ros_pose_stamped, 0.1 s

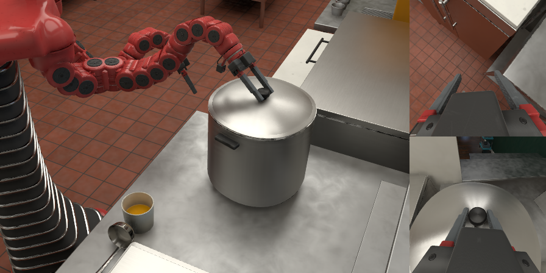R 715 -487 347, 41 -67 -61, -85 -52 -1, 44. L 641 42 63, 41 -10 -90, -2 -99 10, 80. Camera 112 -1667 1227, 26 74 -63, 95 -32 1
right_pose: {position: {x: 0.7153, y: -0.4871, z: 0.3465}, orientation: {x: 0.782, y: -0.442, z: 0.385, w: 0.214}}
right_gripper: {position: 0.0436}
left_pose: {position: {x: 0.6413, y: 0.0424, z: 0.0630}, orientation: {x: 0.976, y: 0.001, z: 0.212, w: 0.052}}
left_gripper: {position: 0.0800}

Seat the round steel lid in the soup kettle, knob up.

right_pose: {position: {x: 0.7152, y: -0.4878, z: 0.3442}, orientation: {x: 0.784, y: -0.442, z: 0.381, w: 0.213}}
right_gripper: {position: 0.0636}
left_pose: {position: {x: 0.6416, y: 0.0421, z: 0.0629}, orientation: {x: 0.976, y: 0.001, z: 0.211, w: 0.052}}
